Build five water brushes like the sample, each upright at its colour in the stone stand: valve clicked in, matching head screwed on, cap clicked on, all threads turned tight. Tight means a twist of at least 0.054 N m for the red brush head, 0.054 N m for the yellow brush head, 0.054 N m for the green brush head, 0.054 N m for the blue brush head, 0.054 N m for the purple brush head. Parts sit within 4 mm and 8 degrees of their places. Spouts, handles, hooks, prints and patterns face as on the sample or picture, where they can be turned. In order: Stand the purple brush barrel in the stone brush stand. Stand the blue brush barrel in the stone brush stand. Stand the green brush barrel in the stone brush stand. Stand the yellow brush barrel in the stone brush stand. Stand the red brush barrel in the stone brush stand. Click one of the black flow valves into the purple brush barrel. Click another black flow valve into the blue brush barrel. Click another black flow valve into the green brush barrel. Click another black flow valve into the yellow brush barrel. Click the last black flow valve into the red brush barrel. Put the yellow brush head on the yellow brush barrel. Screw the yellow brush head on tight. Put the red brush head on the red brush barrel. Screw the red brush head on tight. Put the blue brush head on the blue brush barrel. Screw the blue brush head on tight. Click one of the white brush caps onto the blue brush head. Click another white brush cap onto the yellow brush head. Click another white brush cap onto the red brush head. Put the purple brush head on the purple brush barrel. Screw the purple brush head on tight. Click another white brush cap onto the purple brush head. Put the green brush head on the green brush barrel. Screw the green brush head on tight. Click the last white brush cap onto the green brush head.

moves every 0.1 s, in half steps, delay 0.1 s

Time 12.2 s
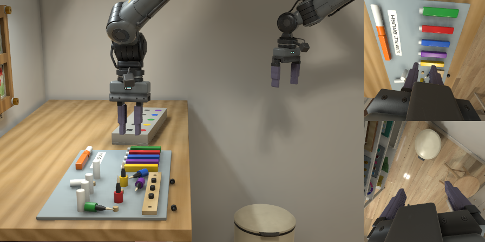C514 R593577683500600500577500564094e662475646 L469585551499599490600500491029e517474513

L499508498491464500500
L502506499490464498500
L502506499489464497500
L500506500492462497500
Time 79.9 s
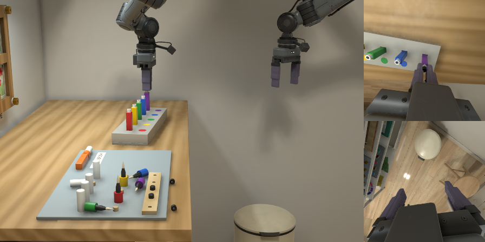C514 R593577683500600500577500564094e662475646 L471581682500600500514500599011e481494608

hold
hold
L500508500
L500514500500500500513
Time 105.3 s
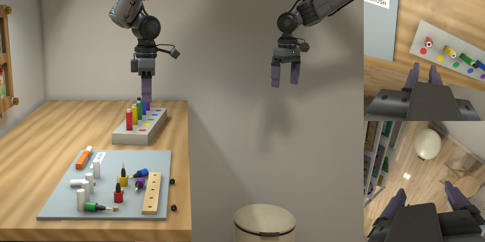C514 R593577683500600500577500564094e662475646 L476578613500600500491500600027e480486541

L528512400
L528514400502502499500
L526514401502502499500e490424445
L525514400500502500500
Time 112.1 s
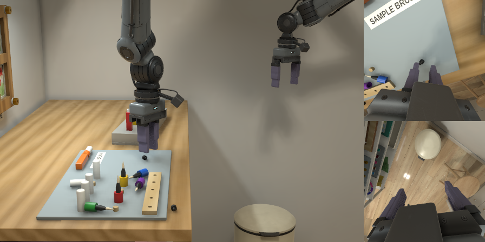C514 R593577683500600500577500564094e662475646 L480600565501600499562500578027e479467521

L499494498480516479500
L500492500477514478500
L499492498477512478500
L497492499476512479500
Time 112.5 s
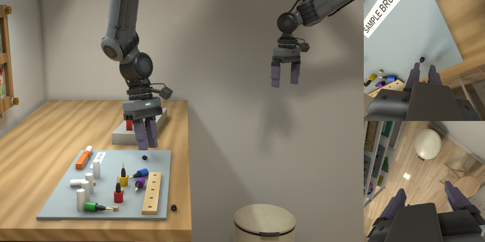C514 R593577683500600500577500564094e662475646 L480599565516597483573500569024e476472527

L496492500474514480500
L496494500474514480500
L497494499474514480500e484538574
L497492499474514480500
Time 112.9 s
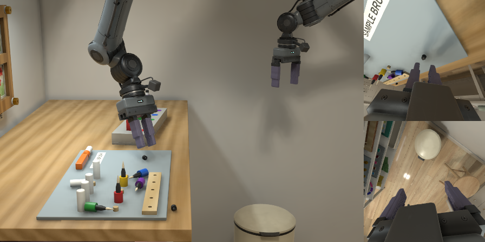C514 R593577683500600500577500564094e662475646 L479597564528589463580500561024e473481539

L496490500473514482500e478528585
L497492499474512484500e474520590
L495494498478510487500e473510583
L496494497483508489500e476502571
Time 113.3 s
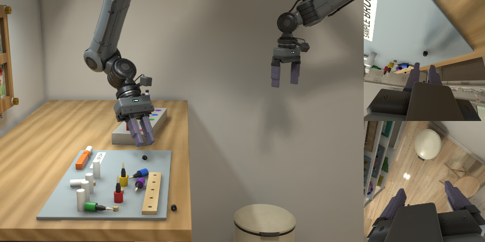C514 R593577683500600500577500564094e662475646 L478596564534577446585500553024e468486557

L497496499490506494500
hold
hold
hold
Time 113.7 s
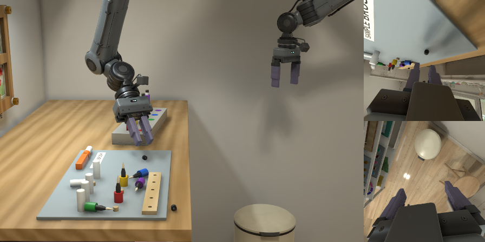C514 R593577683500600500577500564094e662475646 L478595564535571438587500549024e465487567

L501522497501496502500e502504517
L503542496501494502500e507512535
L502540499e511516535
L501526502500498500500
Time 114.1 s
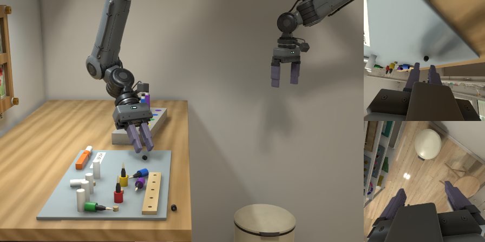C514 R593577683500600500577500564094e662475646 L478600563536571440586500552024e466488571

L498516501
L500510500
L500506500
hold
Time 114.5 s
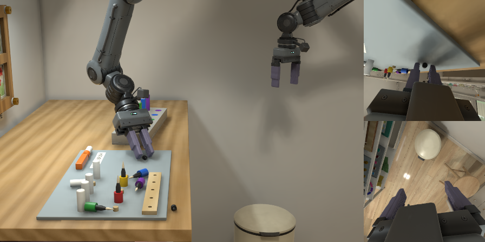C514 R593577683500600500577500564094e662475646 L478604563537571440585500552024e468490575

hold
L500500500500500500476
hold
hold
hold
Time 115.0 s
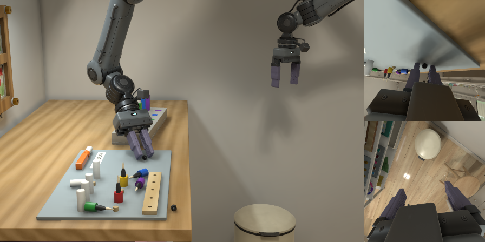C514 R593577683500600500577500564094e662475646 L478604563537571440585500552022e469491576

hold
hold
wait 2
L499488498
L498476501501500502500
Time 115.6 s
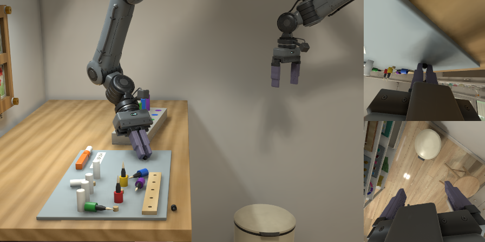C514 R593577683500600500577500564094e662475646 L478604563537571440585500552011e469491576

L495470507511504508500
L493466517522508511500
L493464526528508515500
L491466540531508516500
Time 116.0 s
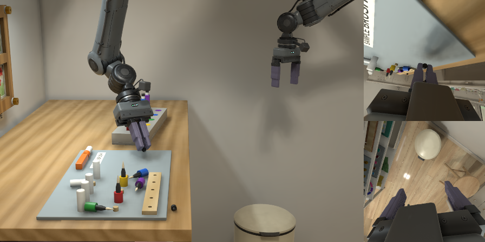C514 R593577683500600500577500564094e662475646 L477599565532576443587501550011e464484563

L490470550532508515500
L488472556532508515500
L487472558532510515500
L487474558531510513500
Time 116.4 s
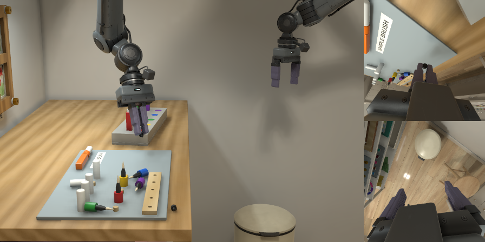C514 R593577683500600500577500564094e662475646 L475591575517591463590501544011e460474549

L488478560533508512500
L487478563533508512500
L487478563533510512500
L485480564534510514500
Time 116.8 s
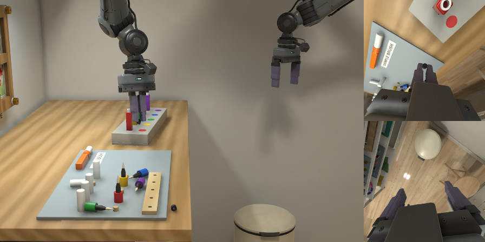C514 R593577683500600500577500564094e662475646 L472585589506599486593500538011e460467542

L487482563533510512500
L490482564534510510500
L488482565535508511500
L489484562535508511500
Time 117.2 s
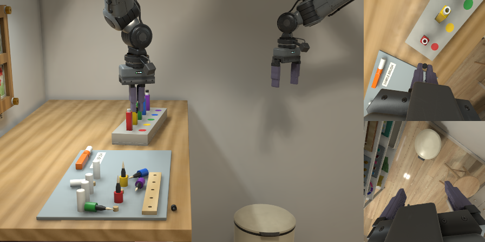C514 R593577683500600500577500564094e662475646 L469581601498600508595500531011e460463536

L491486561536510509500
L491488561535510507500
L490490559535510507500e503506501
L491490556536508509500
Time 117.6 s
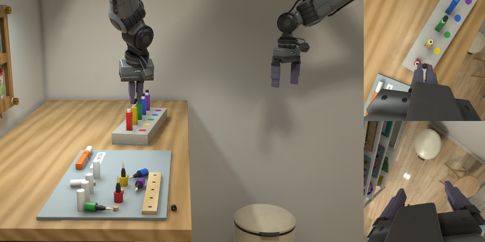C514 R593577683500600500577500564094e662475646 L466577617492593537597499524011e462462534

L492494549536508509500
L495498543534510505500
L497504533531508504500
L498508521527506504500
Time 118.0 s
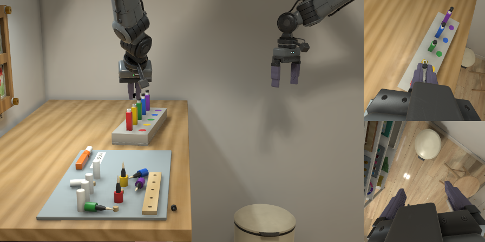C514 R593577683500600500577500564094e662475646 L465576627490581558598499518011e463465534

L500516509515504503500
L501522502
L500516500
hold
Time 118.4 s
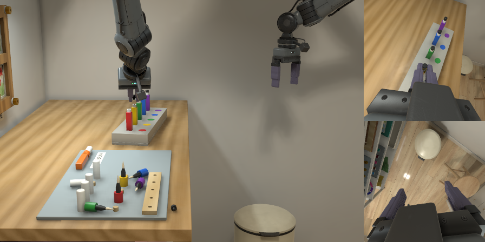C514 R593577683500600500577500564094e662475646 L464578631491570570599500513011e466470536

L499500498500500500500
hold
L500502500
L501506502
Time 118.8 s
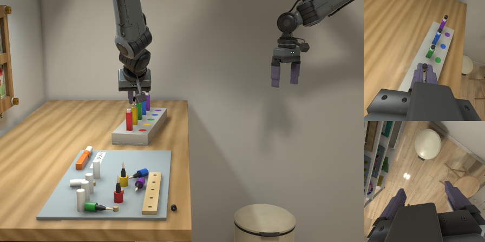C514 R593577683500600500577500564094e662475646 L464579631491570570599500513011e466470536

L499510503
L501514502
L500516500
L502518499
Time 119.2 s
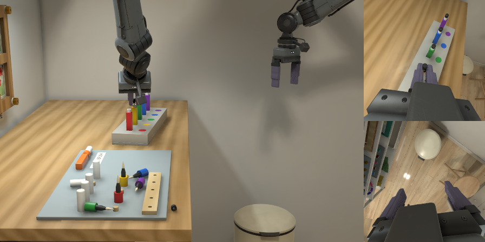C514 R593577683500600500577500564094e662475646 L464582631491570570599500513011e466472537

L504520498
L506524495
L511532490
L512532489
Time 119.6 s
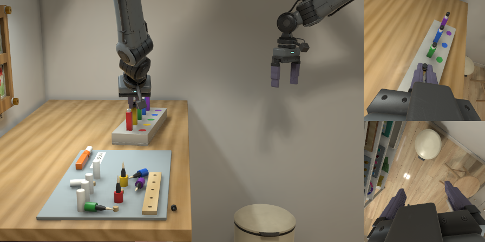C514 R593577683500600500577500564094e662475646 L464584631490568572599500513011e468474538

L511528490
L504514495
L500494500
L498484501
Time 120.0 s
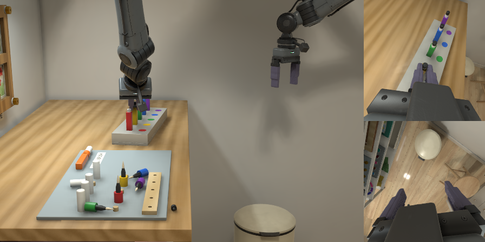C514 R593577683499600500577500564094e662475646 L465585631490568573599500513011e468475538

L496478502
L498486501
hold
hold
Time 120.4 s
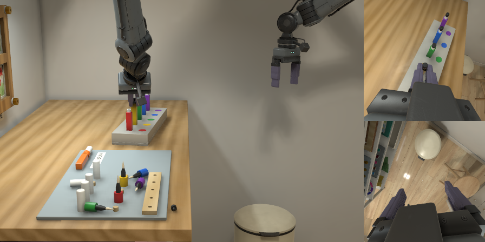C514 R593577683500600500577500564094e662475646 L464582631491571570599500513011e467472537

hold
L499510498
L499520498500500500513
L500516500
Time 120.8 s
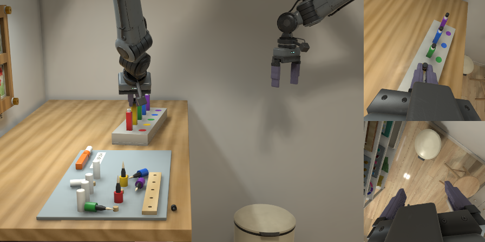C514 R593577683500600500577500564094e662475646 L464583631491570570599500513011e467472537

hold
hold
hold
hold
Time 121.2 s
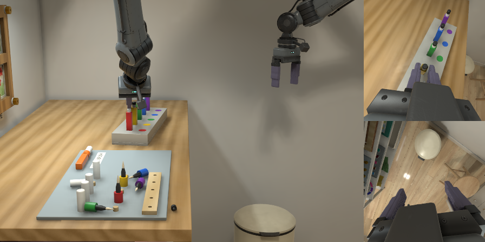C514 R593577683500600500577500564094e662475646 L464585631491570570599500513024e467474538

L500496500
L500476500e488482495
L501458497498498501500
L500464482493488499503
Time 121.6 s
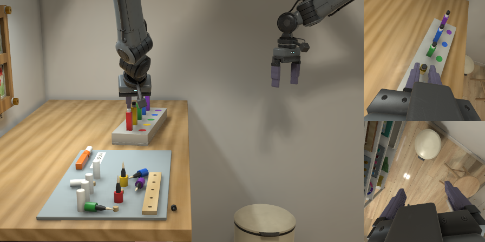C514 R594577683500600500577500564094e662475646 L465582631491570570599499513024e466472537

L505482461487476497500
L513492437485470497500
L516498418485468497500
L519502401486466494500
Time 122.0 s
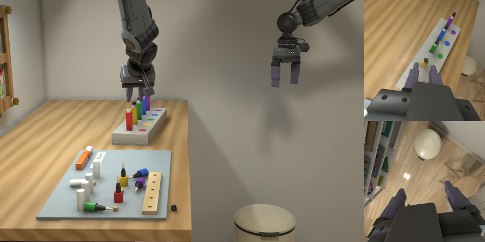C514 R593577683500600500577500564094e662475646 L466577623482576562596500528027e467466532

L522504394486468494500
L526506392486470494500
L526508392487470493500
L525508391489470492500
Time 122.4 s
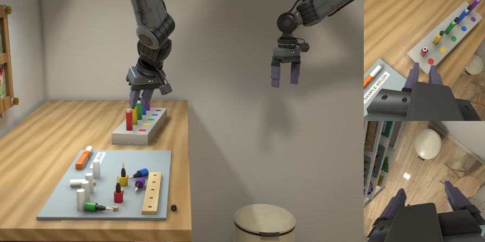C514 R593577683500600500577500564094e662475646 L470578603473583549588500548027e470460524

L525510391488472490500
L526512392488472490500
L524512393489472492500
L526512392491474491500
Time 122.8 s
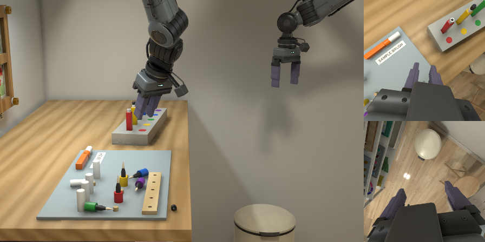C514 R593577683500600500577500564094e662475646 L476580576469589533573500569027e472454519

L528512391492474488500
L528514391492472488500
L528514393492472488500e502490495
L528516393492474488500e501494497
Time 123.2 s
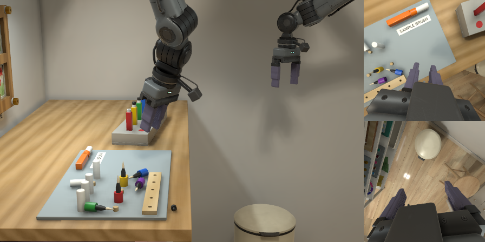C514 R593577683500600500577500564094e662475646 L482583552471593521557499582027e473451516

L525516395493474490500
L528516393494472488500
L529518395495472487500
L529520395494472485500
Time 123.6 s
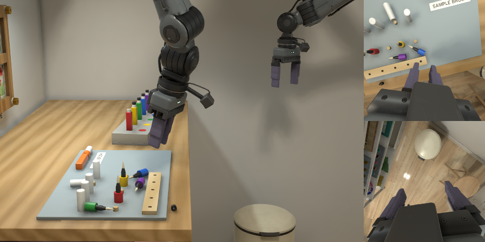C514 R593577683500600500577500564094e662475646 L488586529476597511538499592027e474450515

L530522397494470485500
L529524398494468485500
L528526400496468484500
L526528410498468483500
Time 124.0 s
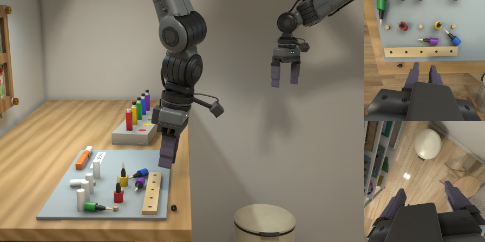C514 R593577683500600500577500564094e662475646 L495591506486599503516500599027e478452514

L524530425499468485500
L517530451500474487500
L511524474499480489500
L502514490499488494500
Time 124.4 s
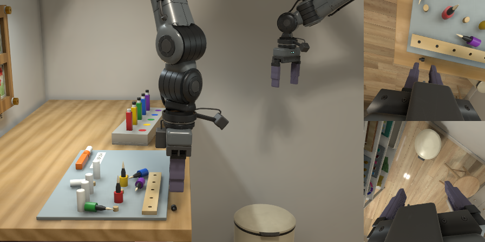C514 R593577683500600500577500564094e662475646 L500598489497600500494499600027e484459513

hold
hold
hold
L501522502501502502500
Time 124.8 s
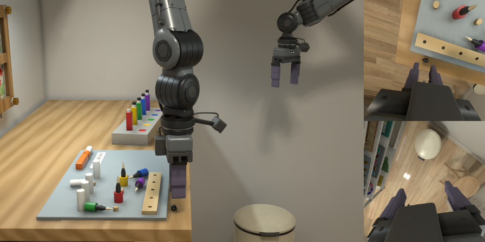C514 R593577683500600500577500564094e662475646 L500599488500600500488500599027e485460514

L501540502501504502500
L505538504500504500500
L500526500
L499516498
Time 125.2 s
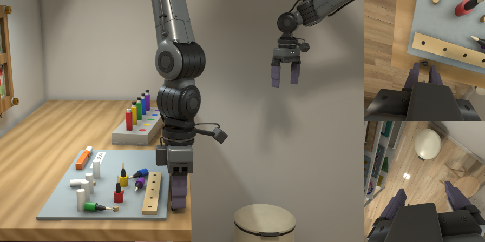C514 R594577683500600500577500564094e662475646 L500606488499600500490500600027e488466515

L500510500
L500506500
hold
hold
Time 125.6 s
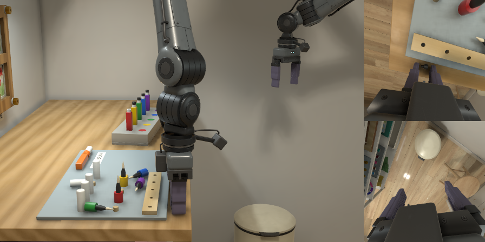C514 R593577683500600500577500564094e662475646 L500608488500600500491500600027e490469516

L500500500500500500473
hold
hold
hold
hold
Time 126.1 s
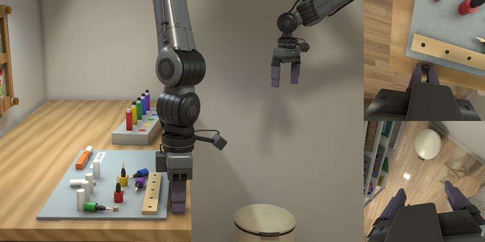C514 R593577683500600500577500564094e662475646 L500608488500600500491500600016e490469516

hold
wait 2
L500482500
L497464504500498500500e470466493
L489460523500490500500
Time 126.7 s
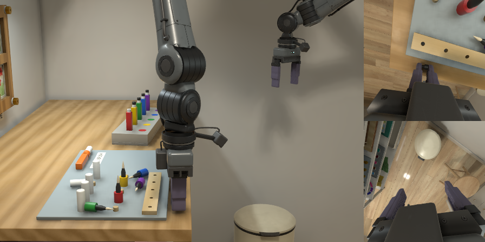C514 R594577683500600500577500564094e662475646 L500606488499600500490500600015e489468516

L481466555500482500500
L477474577500478500500
L470482587502478499500
L468490591502480499500
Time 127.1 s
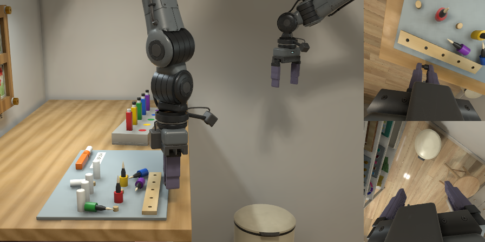C514 R593577683500600500577500564094e662475646 L497599498499600500479500598015e480458515

L469494592500482500500
L470498592500482500500
L468500591500482500500
L468502591500482500500
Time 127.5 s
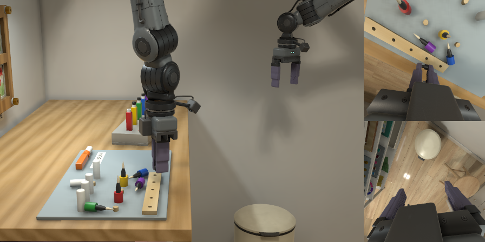C514 R593577683500600500577500564094e662475646 L489598521499600500463500593015e475453517

L468504591500480500500
L470510592500480500500
L470514587500480500500
L477520570500480500500e493530522
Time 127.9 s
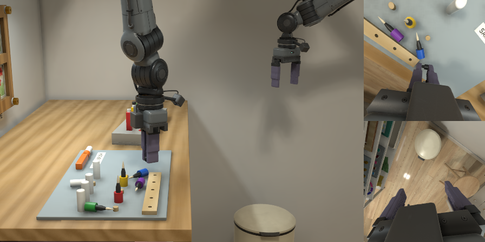C514 R593577683500600500577500564094e662475646 L482599541499600500450500586015e472456519

L483524547500482500500
L492526524
L498524505500496500500
L500516500
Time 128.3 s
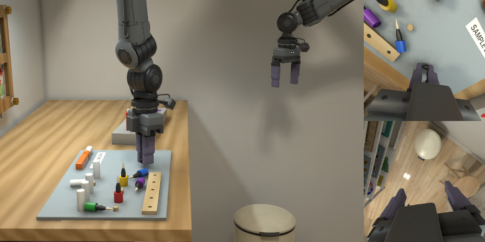C514 R593577683500600500577500564094e662475646 L479604550499600500441500581015e472462523

L499510498500500500512
hold
hold
hold
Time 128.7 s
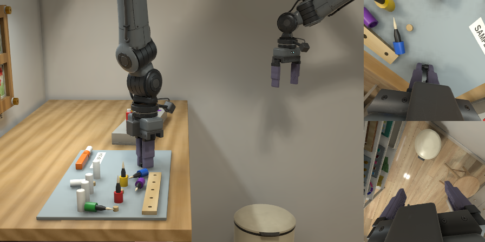C514 R593577683500600500577500564094e662475646 L479606550499600500441500580015e473465524

hold
hold
hold
hold
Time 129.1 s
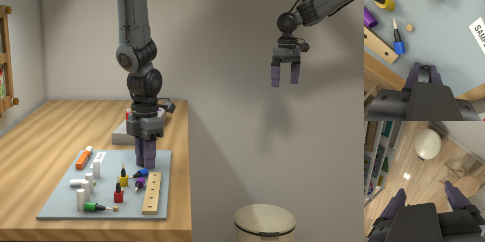C514 R593577683500600500577500564094e662475646 L479606550499600500441500580027e473465524

L500478500
L500458500500508500500
L499468498500546500500
L502490499500584500500
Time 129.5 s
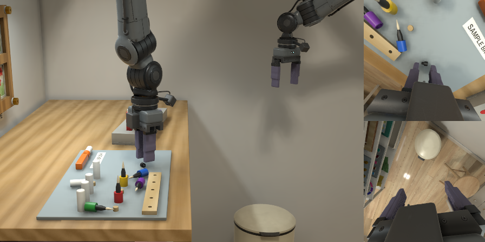C514 R593577683500600500577500564094e662475646 L479601550499600500447500585027e472461523

L502500504502602499500
L498500501499606498500
L497500499500606500500
L500500500499600498497e488498511
